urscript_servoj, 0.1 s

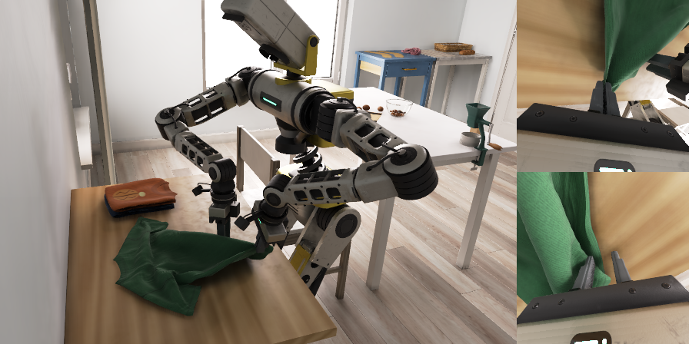R joints 69 6 -104 105 -115 77 146, 277 55 22, 0 5 -100, -67 -74 -4, 31. L joints 94 84 -127 139 -102 50 46, 248 216 82, 0 -37 -93, -13 -92 37, 3. Torso joints 372. Base. Camera 713 1041 710, -44 -80 -41, -88 47 3
servoj([1.2105, 0.1081, -1.8187, 1.8389, -2.0080, 1.3525, 2.5472]) # right
rq_move(182) # right
servoj([1.6385, 1.4582, -2.2098, 2.4314, -1.7836, 0.8788, 0.8094]) # left
rq_move(249) # left
set_torso([0.372])
set_base([0.000, 0.000, 0.0000])

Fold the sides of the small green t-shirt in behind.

servoj([1.2024, 0.1010, -1.8228, 1.8153, -2.0135, 1.3429, 2.5352]) # right
servoj([1.6384, 1.4589, -2.2098, 2.4311, -1.7821, 0.8782, 0.8073]) # left
rq_move(253) # left
